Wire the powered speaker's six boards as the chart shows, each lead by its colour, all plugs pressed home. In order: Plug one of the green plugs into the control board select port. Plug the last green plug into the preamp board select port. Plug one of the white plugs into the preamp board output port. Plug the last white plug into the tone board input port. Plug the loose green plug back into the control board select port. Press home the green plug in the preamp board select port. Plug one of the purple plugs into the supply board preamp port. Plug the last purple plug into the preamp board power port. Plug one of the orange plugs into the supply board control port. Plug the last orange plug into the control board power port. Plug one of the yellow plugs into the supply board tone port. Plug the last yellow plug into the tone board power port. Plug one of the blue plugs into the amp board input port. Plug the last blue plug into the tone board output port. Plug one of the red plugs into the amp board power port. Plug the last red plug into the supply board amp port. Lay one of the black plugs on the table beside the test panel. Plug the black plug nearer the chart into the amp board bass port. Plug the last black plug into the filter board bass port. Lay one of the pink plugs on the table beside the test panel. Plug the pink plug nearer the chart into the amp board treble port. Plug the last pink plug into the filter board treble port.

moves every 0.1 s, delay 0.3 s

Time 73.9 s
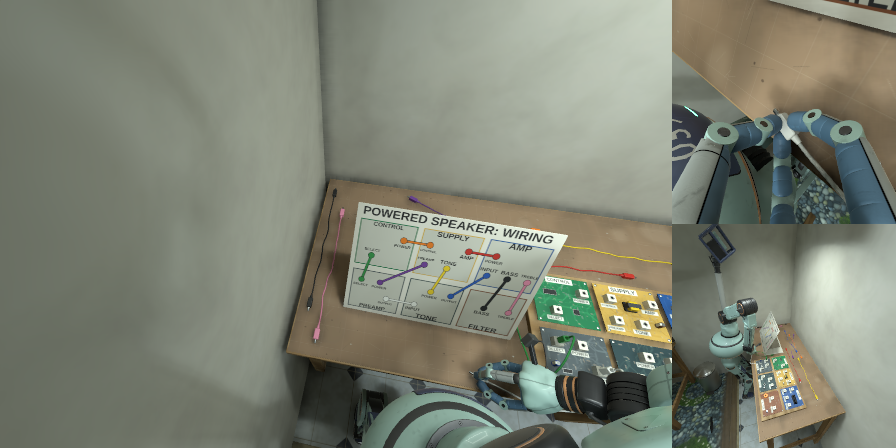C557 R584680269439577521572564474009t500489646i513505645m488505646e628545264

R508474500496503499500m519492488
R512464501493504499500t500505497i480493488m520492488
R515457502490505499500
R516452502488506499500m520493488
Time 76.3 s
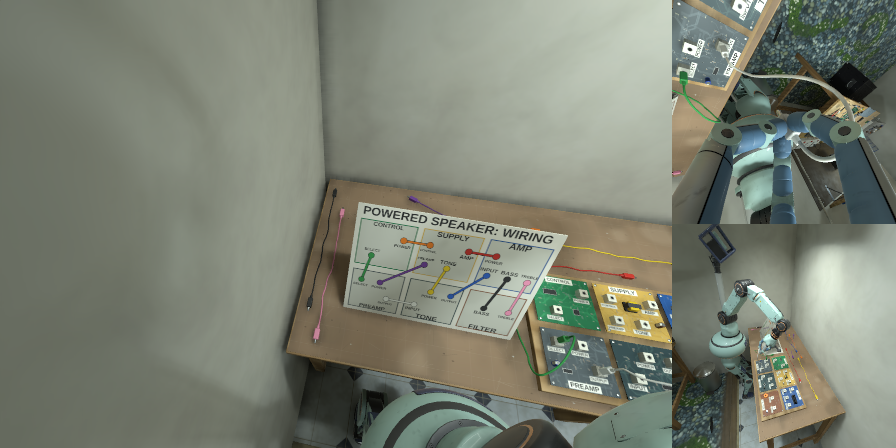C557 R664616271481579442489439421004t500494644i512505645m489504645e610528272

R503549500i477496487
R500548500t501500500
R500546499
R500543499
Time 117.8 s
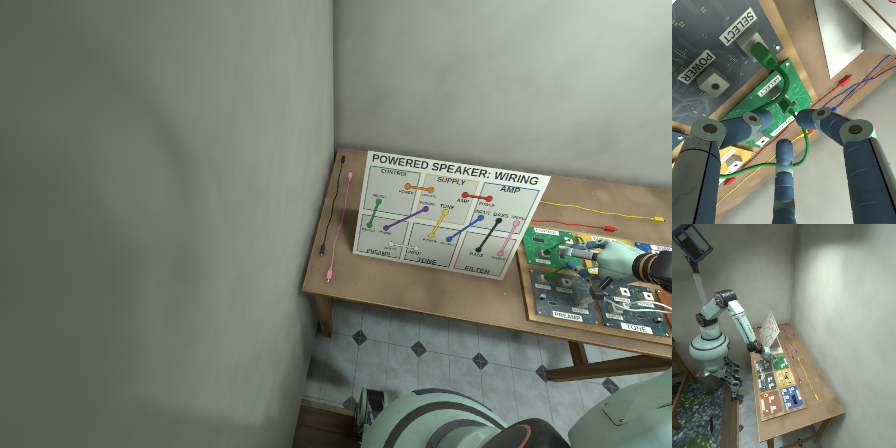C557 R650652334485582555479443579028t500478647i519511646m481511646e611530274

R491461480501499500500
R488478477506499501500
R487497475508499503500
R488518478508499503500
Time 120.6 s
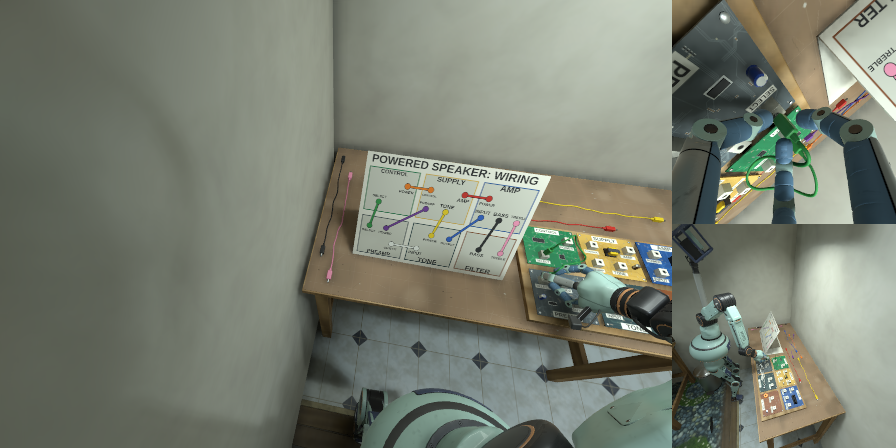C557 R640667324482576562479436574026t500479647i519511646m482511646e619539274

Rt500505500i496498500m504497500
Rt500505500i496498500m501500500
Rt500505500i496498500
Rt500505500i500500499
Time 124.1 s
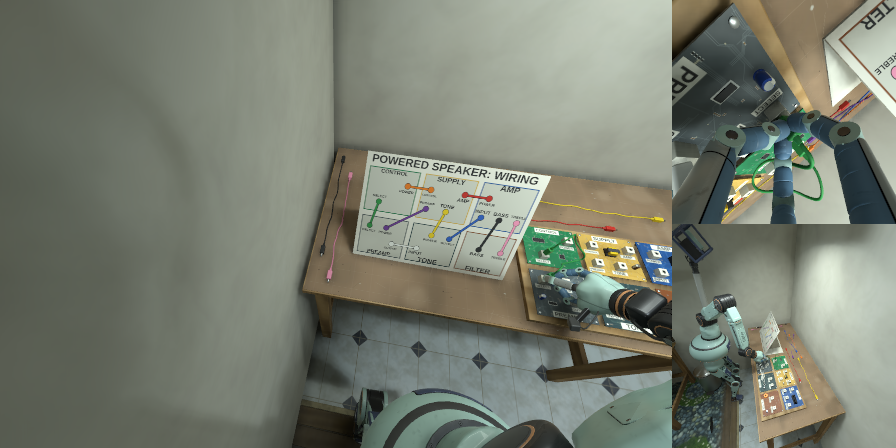C557 R640669324482577562479436574004t500497643i512506646m487506646e620540274

R504476486499500500500t500488503i504504501m496503501
R505467483498500500500i501501501m500501501
R506457482496500499500t500497502
R506450483494500498500
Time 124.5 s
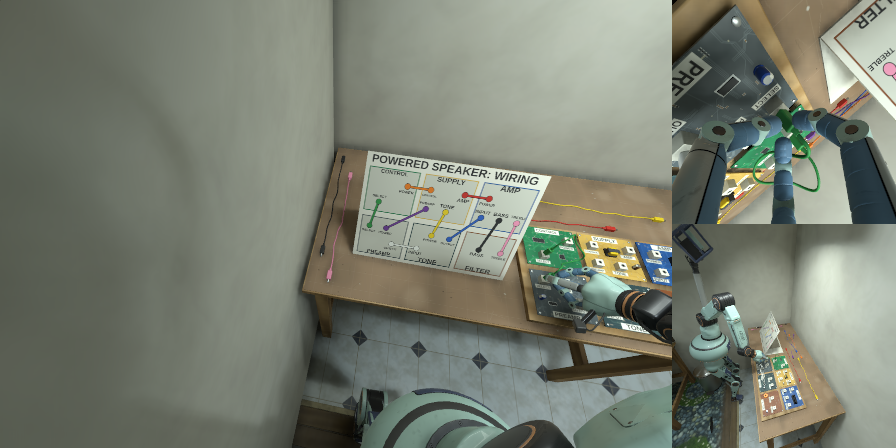C557 R641664321483577561479436574024t500484644i519510646m481511646e618535270

R504445487492499497500
R502442491490498495500
R500444496489495490500
R499447501488492486500
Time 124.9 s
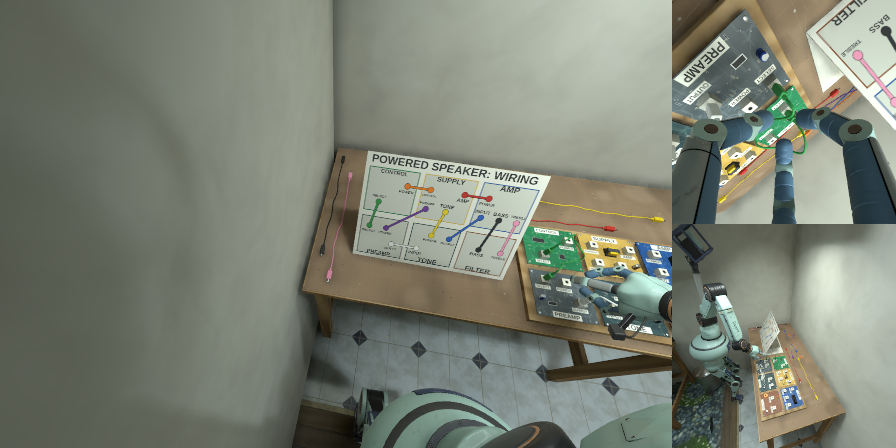C557 R644645313485581556478442578026t500479647i518511647m481511647e605519262

R498457505488491484500
R498468507488491484500
R499480507491492487500
R500488506494494491500
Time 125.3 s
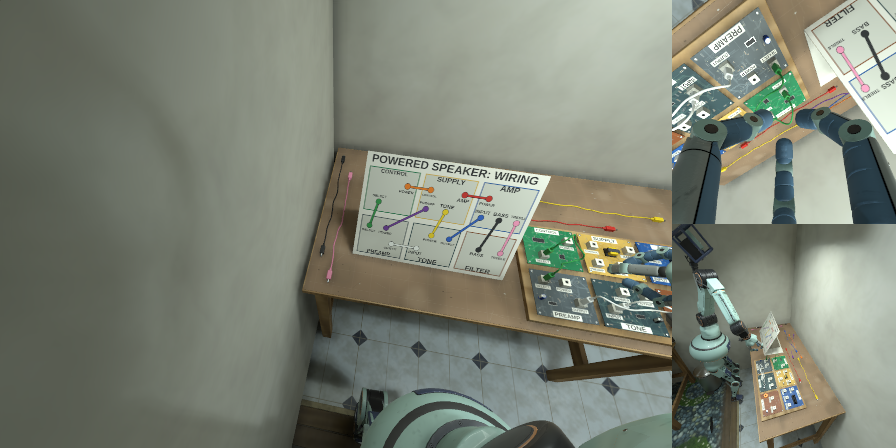C557 R644621312496591541463460584026t500479647i518511647m481511647e585507257

R500495503497497496500
hold
hold
hold
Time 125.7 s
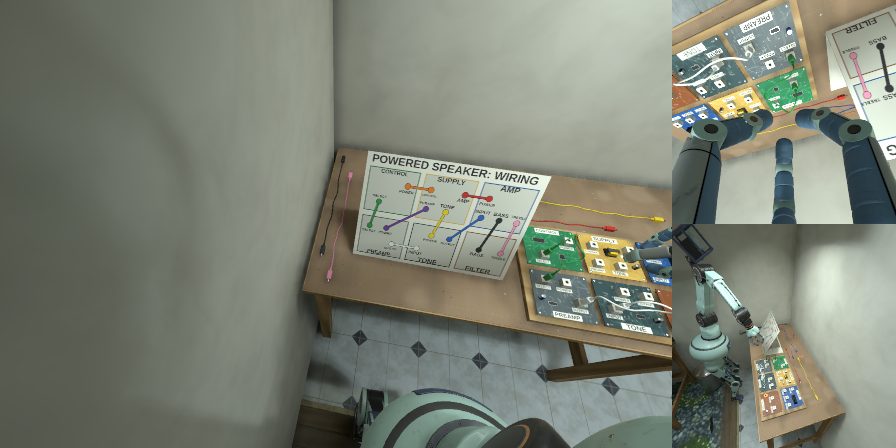C557 R644613314508595530449478583026t500479647i518511647m481511647e578505257

hold
B504500500
B514498500
B528496500
R501501504499500500500 B542494500
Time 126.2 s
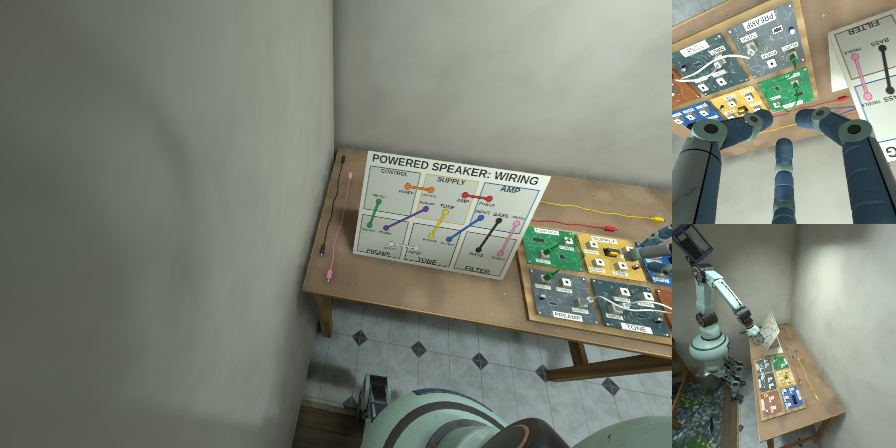C557 R644613314508595530449478583026t500479647i518511647m481511647e578505257

B552492500
B557492500
B556492500
B551493500
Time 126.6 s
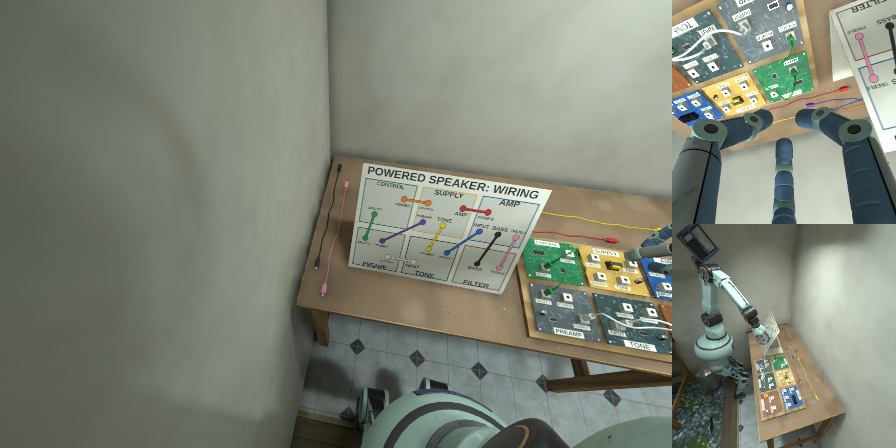C557 R644613314508595530449478583026t500479647i518511647m481511647e578505257

B543494500
B531496500
B516498500
hold
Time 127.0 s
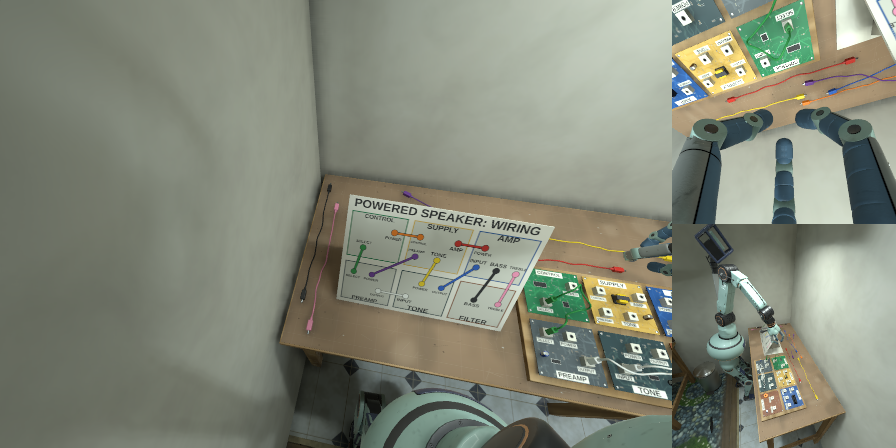C557 R643614314508595529449479583026t500479647i518511647m481511647e577505256

hold
hold
hold
R501501502
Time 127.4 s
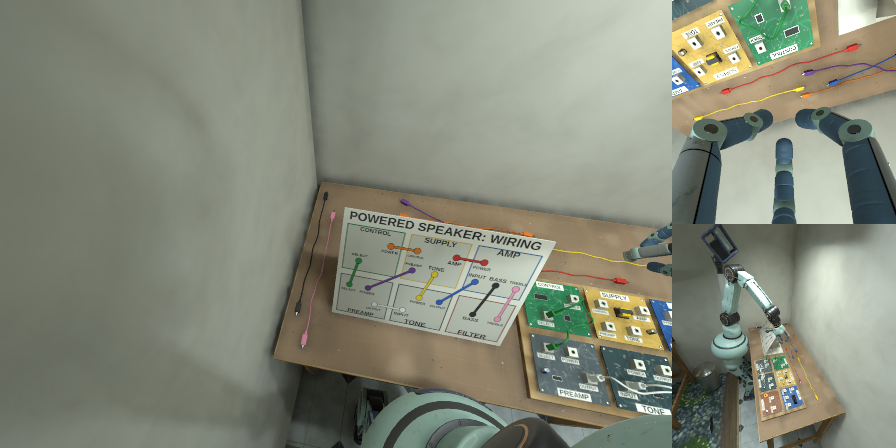C557 R644613314508595530449478583026t500479647i518511647m481511647e578505257

hold
hold
hold
hold
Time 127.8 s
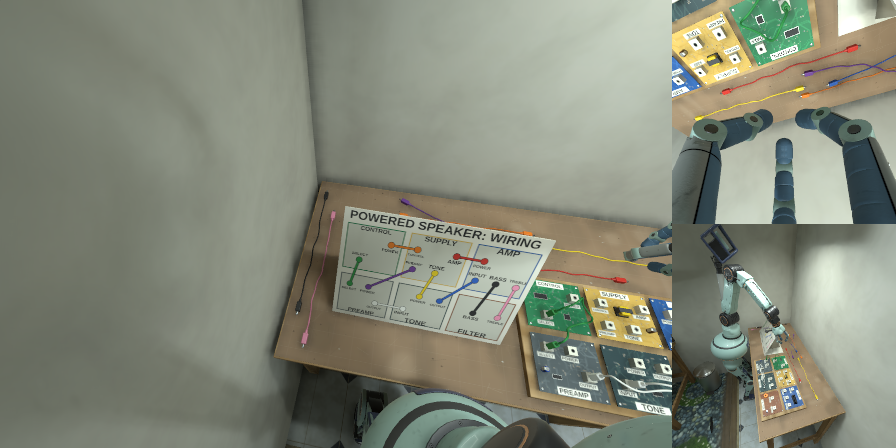C557 R644613314508595530449478583026t500479647i518511647m481511647e578505256

R498505504498498503500
R496510508496496506500
R493517517493493507500
R490523527490490506500
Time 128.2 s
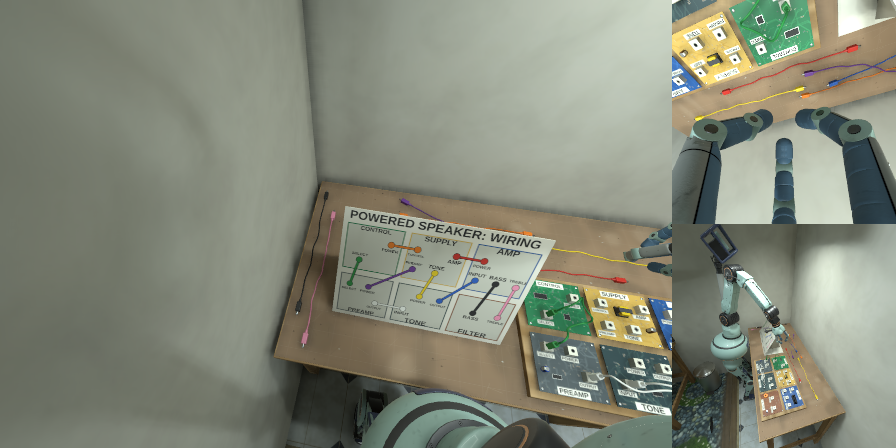C557 R643614314506596529448478583026t500479647i518511647m481511647e579505258

R485526537486488502500
R480526544482486497500
R477527548480486490500
R477529548480486485500
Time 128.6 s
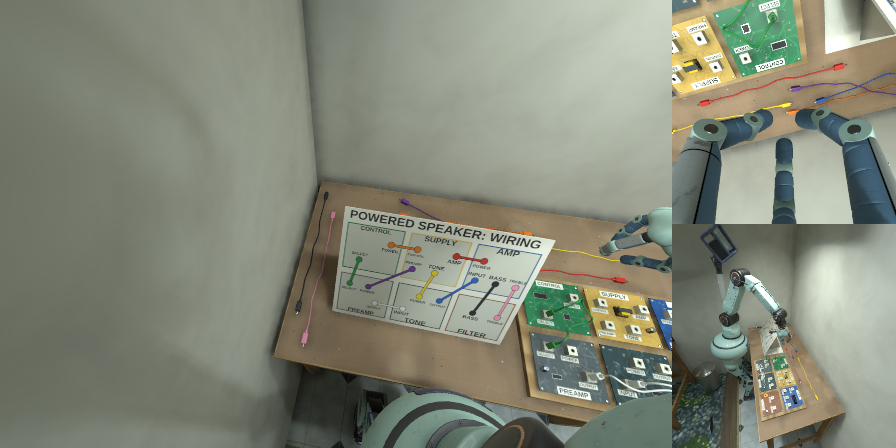C557 R638623325496599513438487577026t500479647i518511647m481511647e586512270

R478533542481487482500
R481538534483489480500
R486544526485491479500
R491548519488492480500
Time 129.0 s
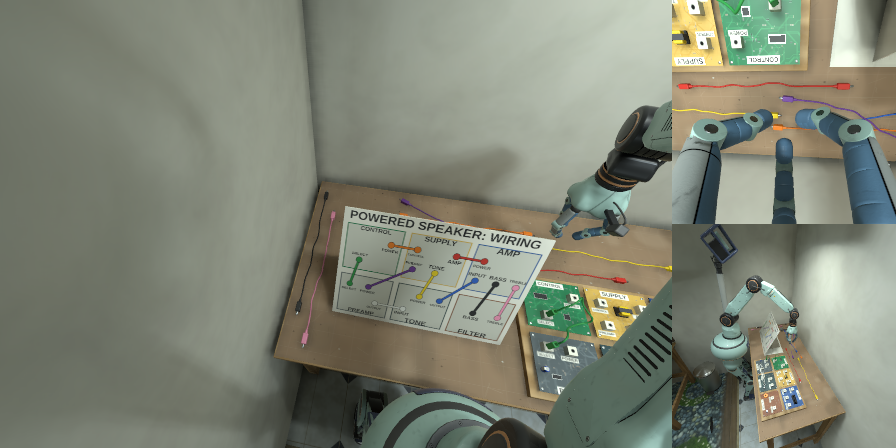C557 R629636344515597483425522562026t500479647i518511647m481511647e584526292

R495549512491494482500
R498547506493496485500
R501542502495497490500
R503534499498498494500
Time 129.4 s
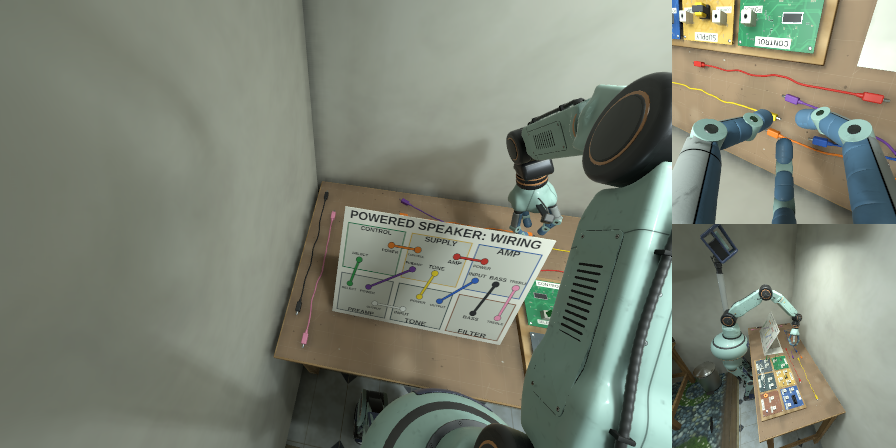C557 R626656353545584469430555545026t500479647i518511647m481511647e577545311

R504522498
R504514497500500499500
hold
R501502499
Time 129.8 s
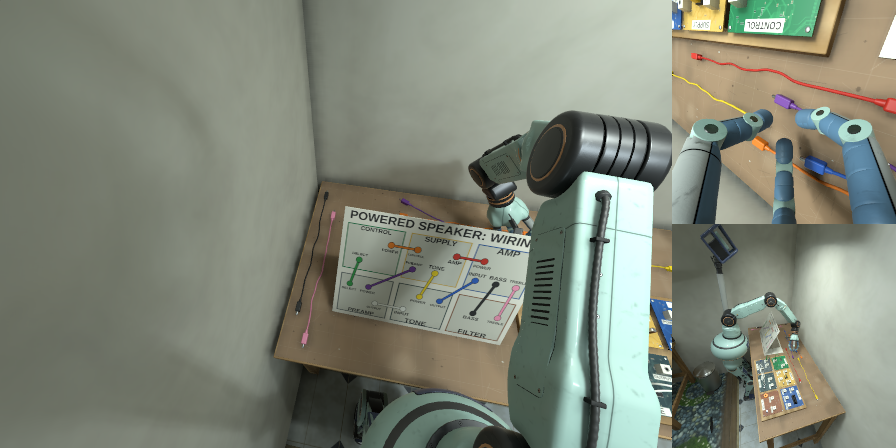C557 R627671353555577466435564541026t500479647i518511647m481511647e576558318

hold
hold
R503501496500494501500
R506502492500488501500
R510504489500486500500
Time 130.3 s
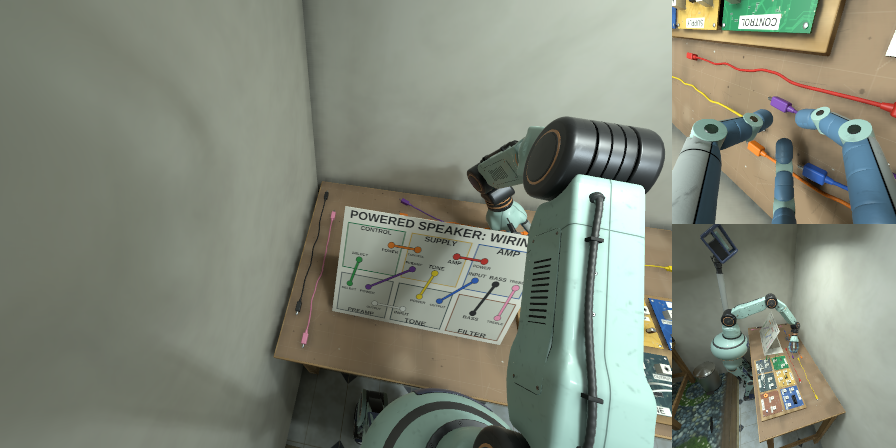C557 R627672353555576466435564541026t500479647i518511647m481511647e577559319

R513507490500487500500
R512511493500489500500
R509513496500491500500
R506511498500495500500
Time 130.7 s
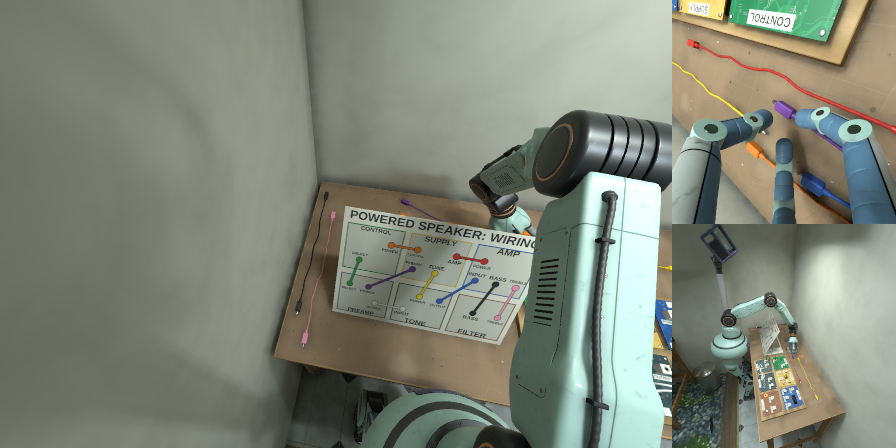C557 R631674350559577476429564529026t500479647i518511647m481511647e579555316

R503508499
R501504500
R501502500
R501502500
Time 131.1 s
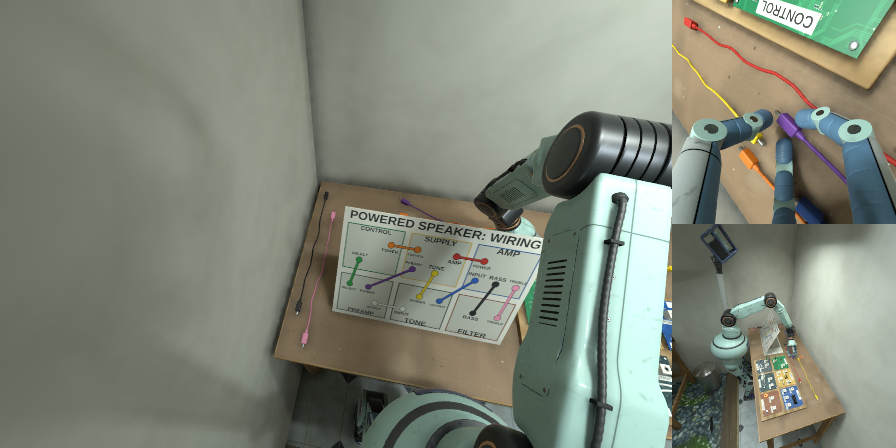C557 R635679348561577482426564521026t500479647i518510647m482511647e581557316

Ri501502501
Rt500505500i496499501m504499501
hold
R501502499t500506499i495499500m504499500
Rt500506500i495499500m505499500
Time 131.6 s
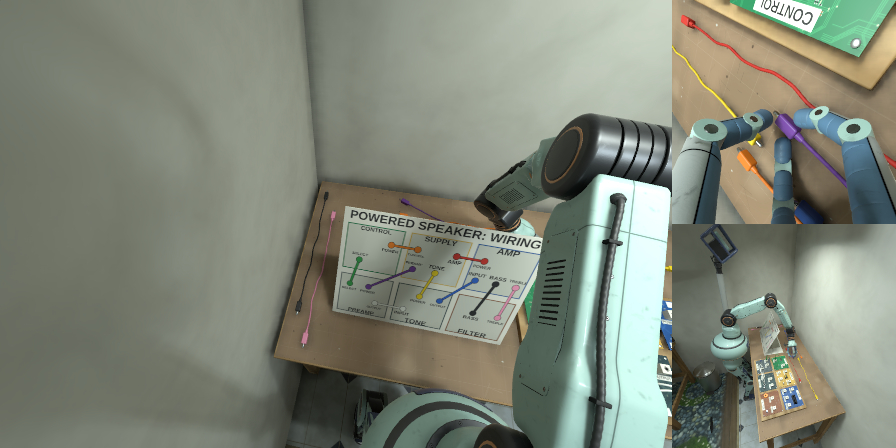C557 R635679348561577482426564521023t500480647i518508646m483509646e581557316

Rt500505500i495499500m505499500
Rt500504500i500501500m500501500
Rt500505500
Rt500501499i497500499m502500499
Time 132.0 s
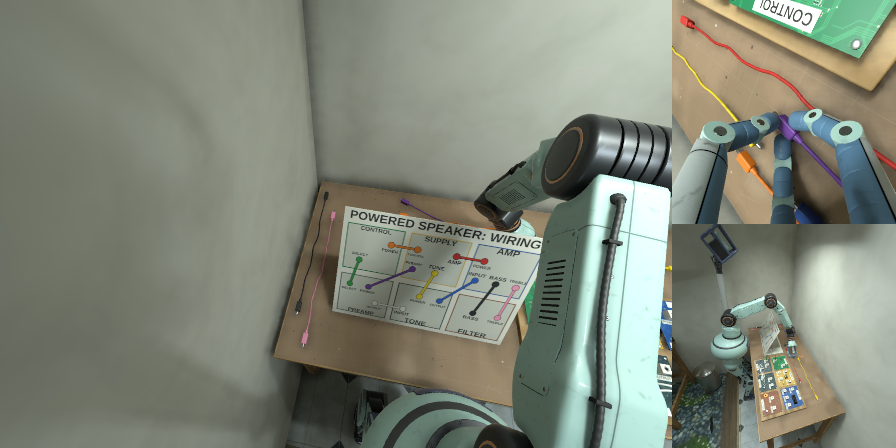C557 R635679348561577482426564521011t500488647i513506647m487506647e581557316

Rt500503498i492498497m507498497
Rt500504497i490496496m510496496
Rt500505497i490496496m510496496
R500501500t500505498m510496496
hold
R500502500i490497495
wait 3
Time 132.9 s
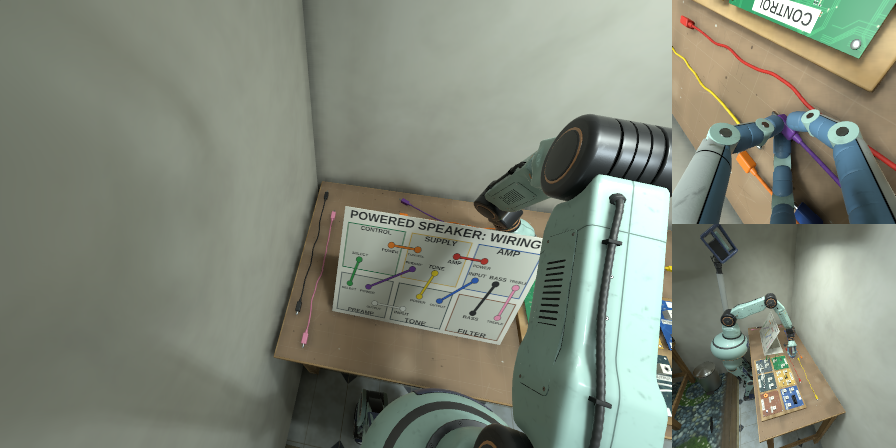C557 R635680348562577482426564521008t500491646i512505647m488505646e581557317

hold
Rm511498495
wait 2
R501499500t500508496i485495492m515495492
R502495500t500512493i480492488m520492488
R505487502502500501500i479492487m521492487
R508480505504501501500t500507496i478492487m522492487
R512472509506502502500
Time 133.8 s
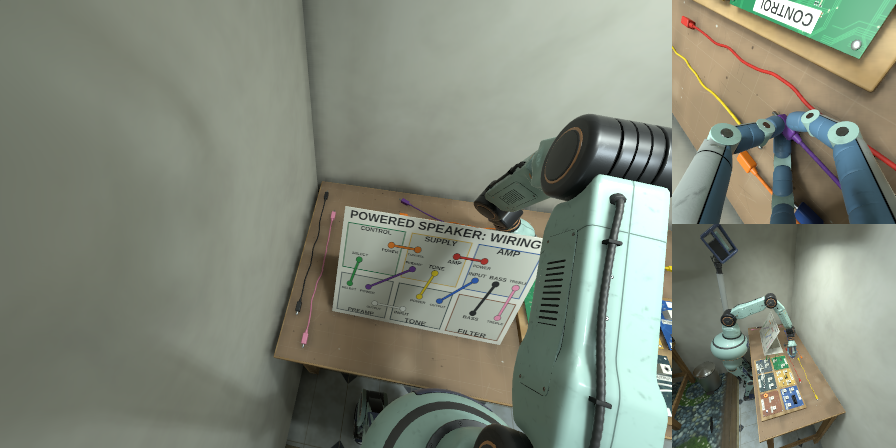C557 R635679348561577482426564521005t500494644i512505646m488505646e581557316

R516466513508502503500i478492486
R521460516510503504500
R525457517511504505500m522493487
R527454519512504506500
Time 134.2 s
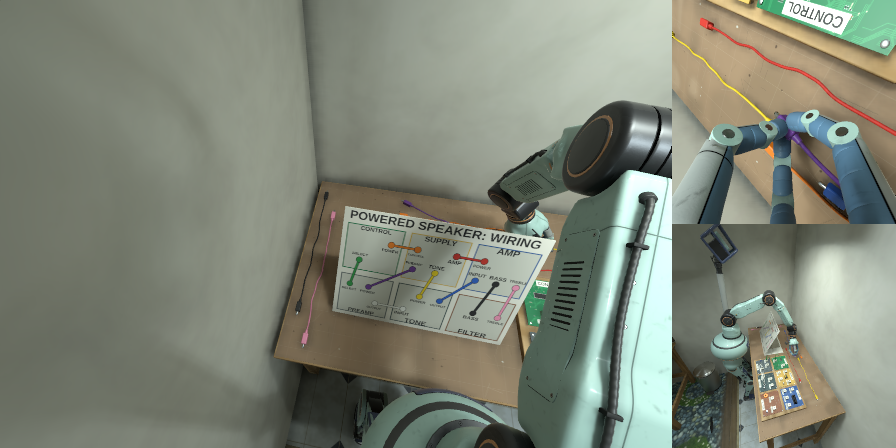C557 R640667352559580488425560528004t500495643i511504646m488505646e583548311

R528453520512504506500t500505498i478493487
R528454519512504506500
R529454520512504506500
R529456520512505507500i477494486m523494486
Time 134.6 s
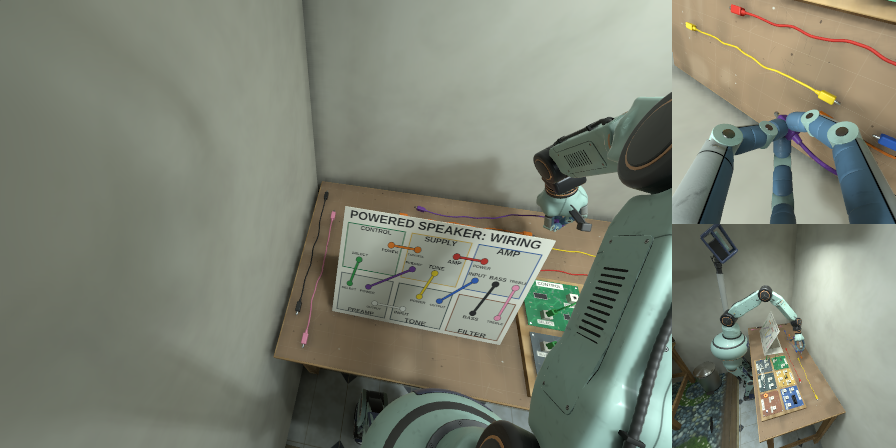C557 R651647360551586499423547543003t500495643i511504646m488505646e587538302

R529458519512506509500
R528461515514508512500
R526464509516511515500t500503498i477495487m522494487
R524469503518513519500
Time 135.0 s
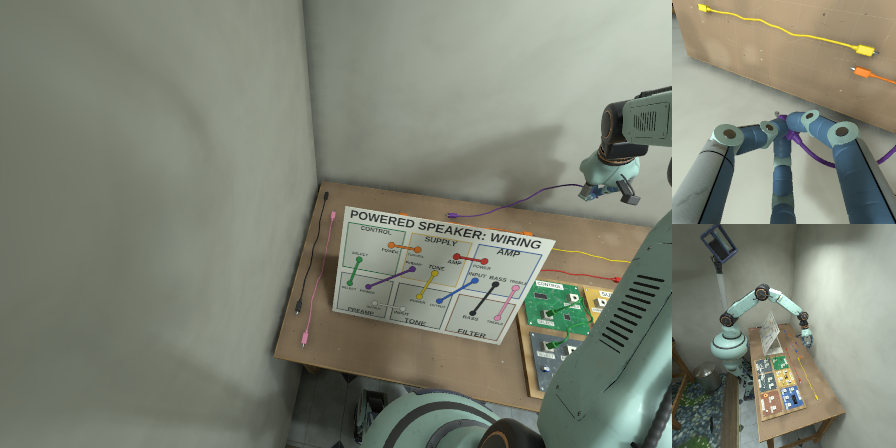C557 R664628369542590511422529556003t500496644i511505646m488505646e593536297

R523474498519514523500m523495487
R522481488519512526500t500503499i477495486
R519488478518509526500t500502499
R516494470516507524500i476495486
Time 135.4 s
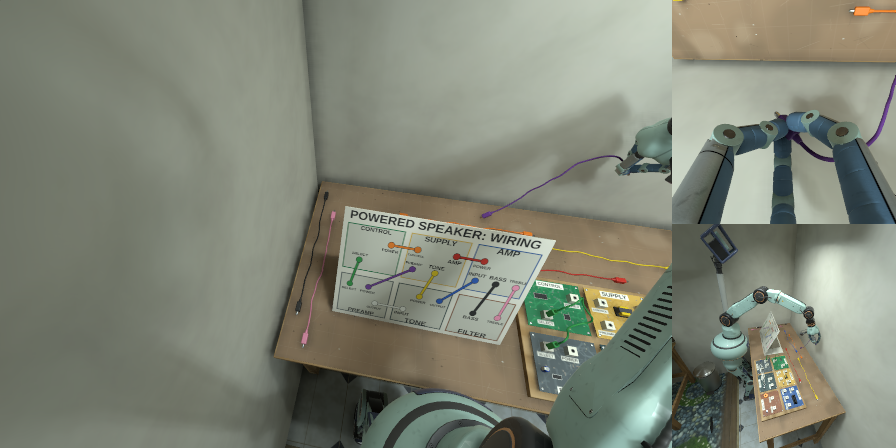C557 R674614372520594529432492573003t500496643i511505646m488505646e603538291

R511503464513504521500t500502499m523495486
R505513457510500517500
R499520453507498512500t500501500
R495524453504498508500m524495486
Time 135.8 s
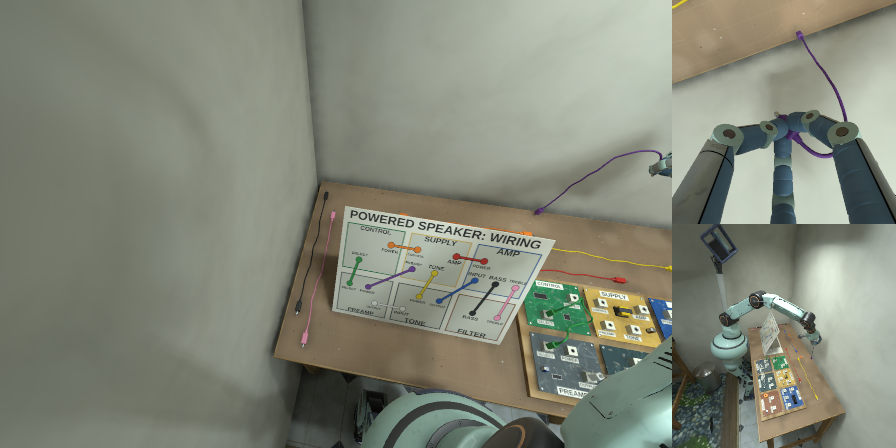C557 R680610361492586550450453573003t500496643i511505646m488505646e615540281

R492525454501499506500
R491525455500499505500
R491525455500498504500t500501500i475496485
R491526453500498504500
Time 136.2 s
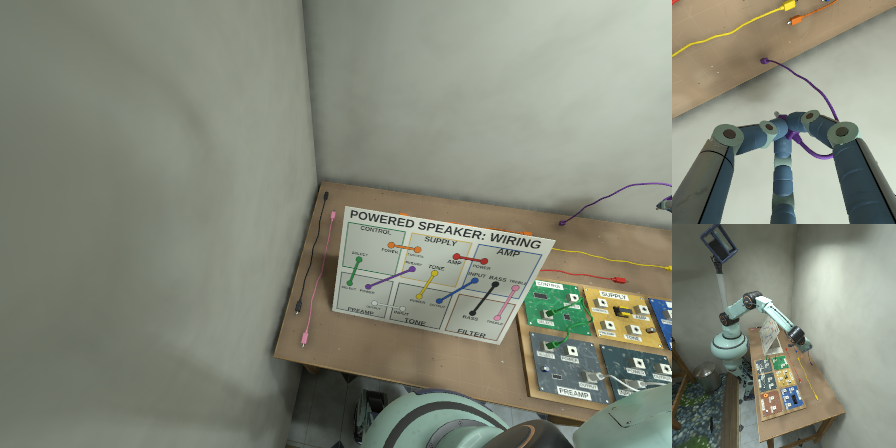C557 R678620341480580556455442568003t500495644i511505646m489505646e618536271

R491525454500499504500
R490526454499499504500t500499500
R491525456499498504500
R492527459499498504500
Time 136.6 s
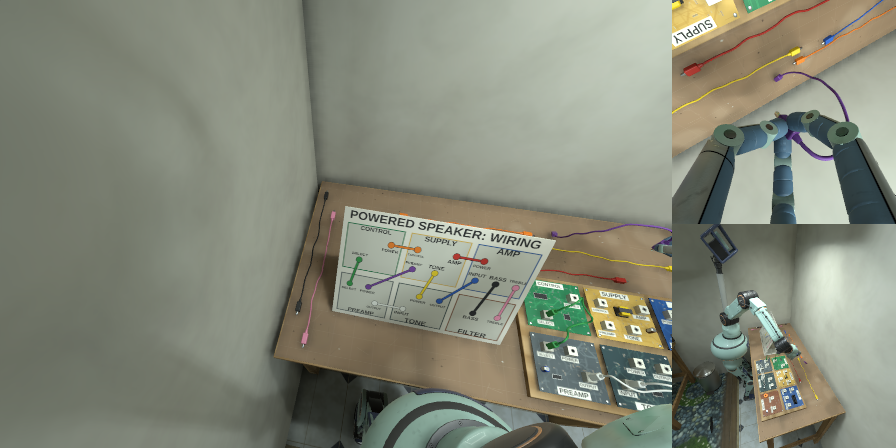C557 R674631320474578556458438566003t500495644i511505646m489505646e621534263

R492530463500499504500
R493531471500499503500
R494531478t500501500
R496531486499499501500
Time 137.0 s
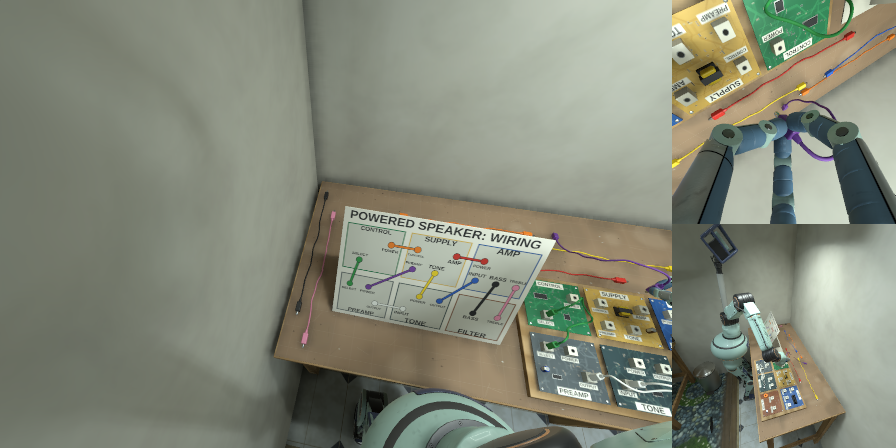C557 R670643302469577556460436566004t500495644i511505646m489505646e626537256

R498531492
R500526497m525496485
R500520500
R500514501
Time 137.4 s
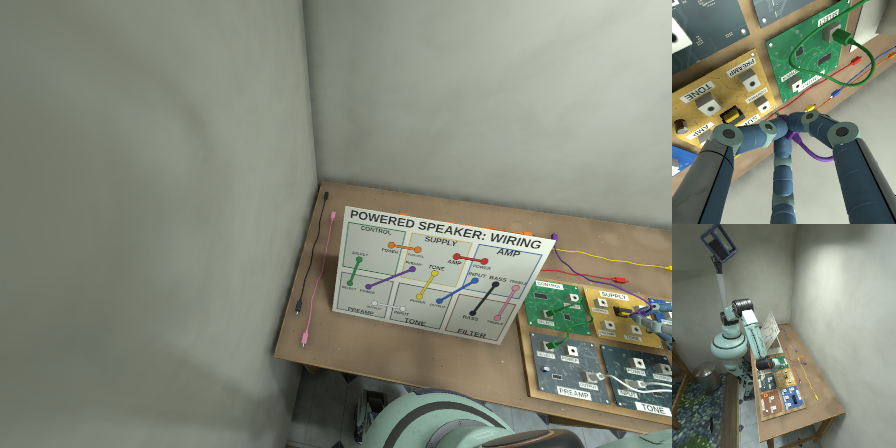C557 R668657295466576555461435565004t500495644i511505646m489505646e631544253

R500509500
R500504500
R500501500
hold
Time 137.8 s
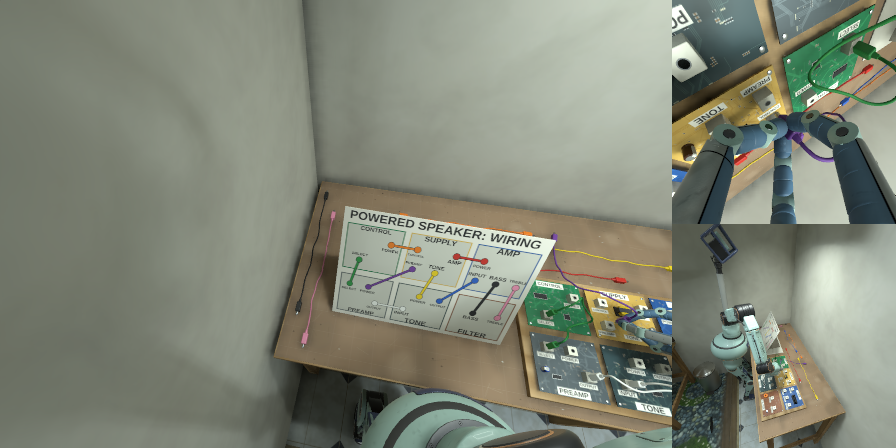C557 R668663295467576555461436566004t500495644i511505646m489505646e634549254

hold
R500503499500501500500
R501505499499501501500
R501506499
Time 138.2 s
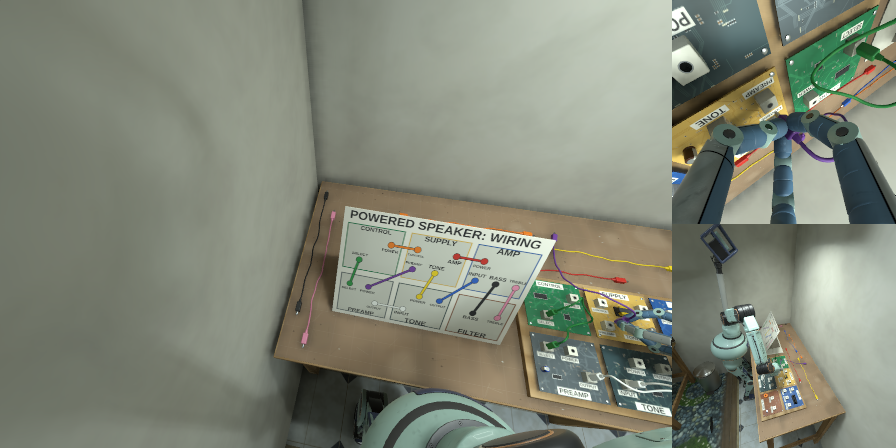C557 R668664295467577555461436566004t500495644i511505646m489505646e634549254

R500506499500501500500
R500506499
R500505499
R500504500
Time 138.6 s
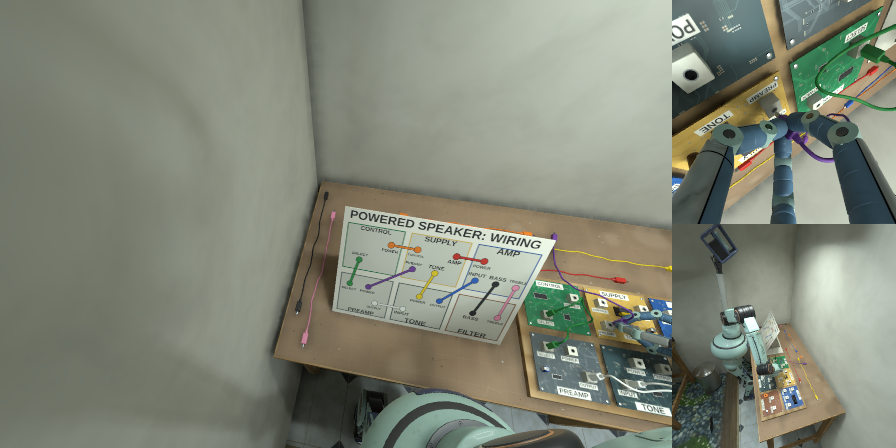C557 R668666295467577555462436567004t500495644i511505646m489505646e635551254

R500504501
hold
hold
hold
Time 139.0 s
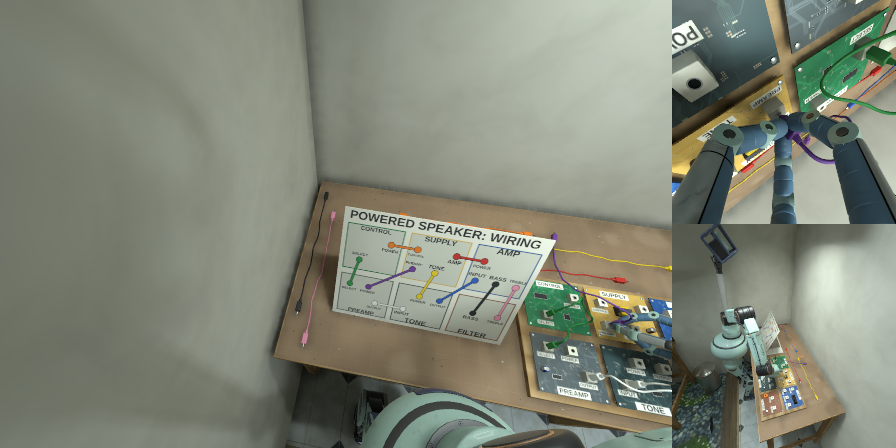C557 R669668295467577555462436567004t500495644i511505646m489506646e635552254

R499503500t500502499i470492479m529491480
Rt500505497i466489474m533489475
R500505500i467490475m532490476
R500507501t500505498i468491477m532490477
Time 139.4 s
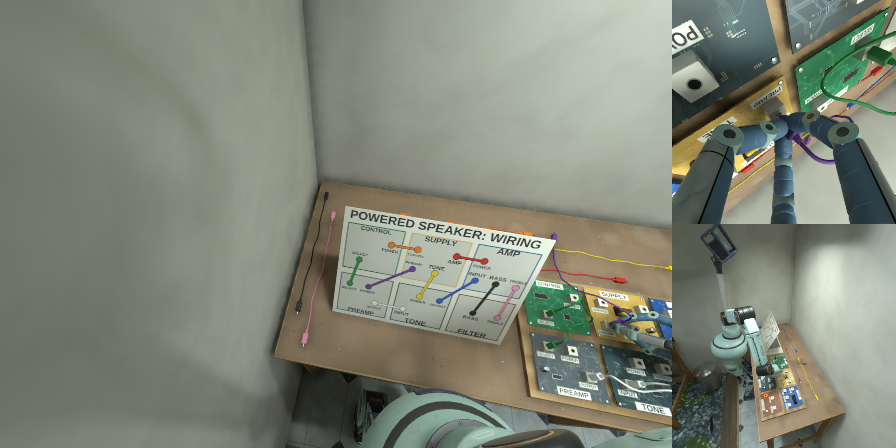C557 R668668295467577555462436566003t500496644i511505646m489506646e635552254

R500507501t500504498
R499508501t500503499
R500507501m532491477
R500507500i467491477
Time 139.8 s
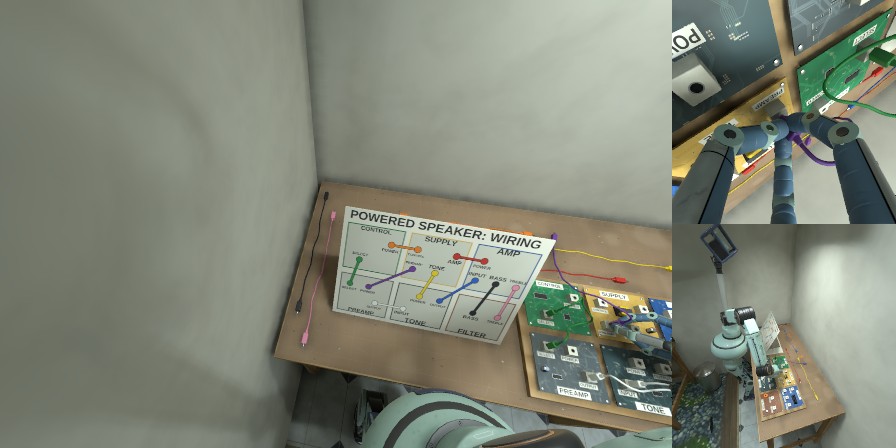C557 R669669295467576555462436566002t500497643i511505646m489505645e636553254

hold
Rt500501500
Rt500512491i473485480m527484480
hold
